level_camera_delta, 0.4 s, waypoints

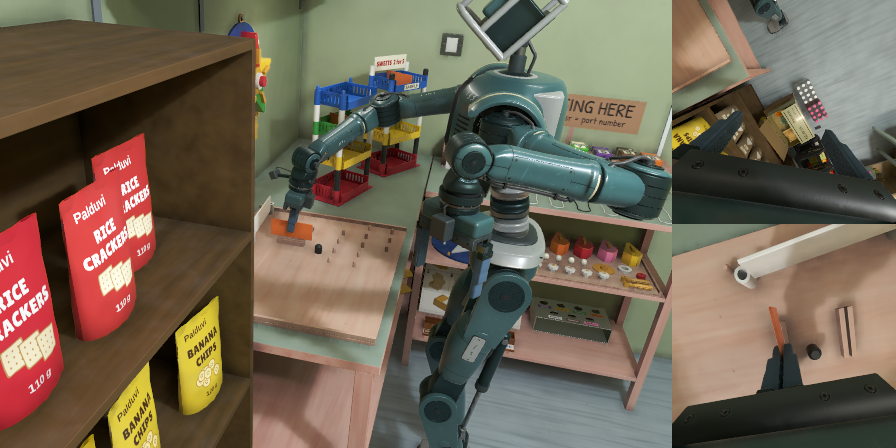R -79 699 1462, -16 99 4, 22 0 97, 2. L 218 466 830, -1 100 1, 64 1 -77, 110. Base. Camera 1580, 3 42 91, 100 -7 0

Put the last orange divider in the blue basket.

R522372567501508499498 L500500500 B500500500
